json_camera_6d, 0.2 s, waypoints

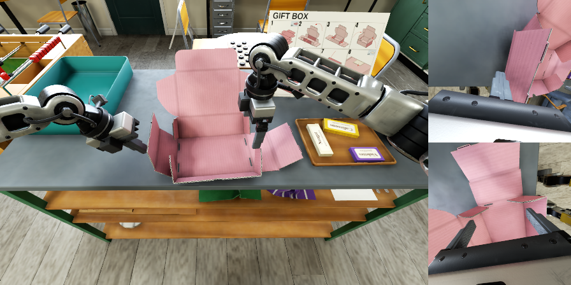R 105 -42 530, 0 62 79, 9 78 -61, 110. L -196 17 522, 42 42 81, 90 -31 -31, 0. Base. Head 0 52. Camera 1346, 0 -62 -78
{"right": {"position": [0.105, -0.042, 0.530], "rotation": [0.996, -0.072, 0.056, 0.091, 0.785, -0.613], "gripper": 0.110}, "left": {"position": [-0.196, 0.017, 0.522], "rotation": [-0.122, -0.856, 0.503, 0.901, -0.308, -0.306], "gripper": 0.000}, "base": [0.000, 0.000, 0.000], "head": [0.000, 0.901]}

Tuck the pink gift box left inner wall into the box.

{"right": {"position": [0.113, -0.041, 0.530], "rotation": [0.996, -0.073, 0.055, 0.091, 0.782, -0.616], "gripper": 0.110}, "left": {"position": [-0.196, 0.017, 0.522], "rotation": [-0.121, -0.855, 0.503, 0.901, -0.307, -0.305], "gripper": 0.000}, "base": [0.000, 0.000, 0.000], "head": [0.000, 0.901]}
